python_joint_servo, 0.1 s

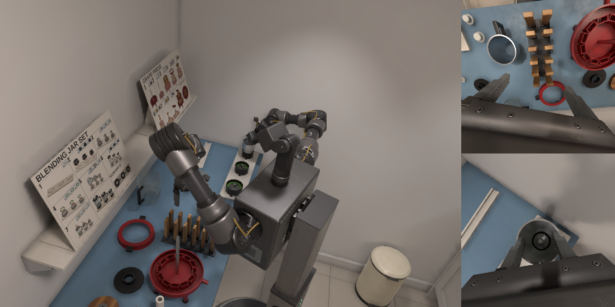R joints 108 82 -122 97 -49 -19 -57, 508 -643 123, 49 -21 -85, -39 -92 0, 56. L joints 138 6 -126 122 -41 27 -158, 411 80 271, 0 0 -100, 0 100 0, 110. Torso joints 785. Base. Camera -281 976 1364, 39 -70 -60, -83 -55 10
right.servo_j([1.883, 1.439, -2.135, 1.700, -0.851, -0.324, -0.994])
right.gripper.move(0.056)
left.servo_j([2.414, 0.102, -2.207, 2.129, -0.709, 0.471, -2.753])
left.gripper.move(0.110)
torso.move(0.785)
base.move(0.000, 0.000, 0.000)

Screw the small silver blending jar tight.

right.servo_j([1.870, 1.389, -2.124, 1.710, -0.933, -0.400, -0.768])
right.gripper.move(0.061)
left.servo_j([2.413, 0.103, -2.209, 2.129, -0.708, 0.470, -2.754])
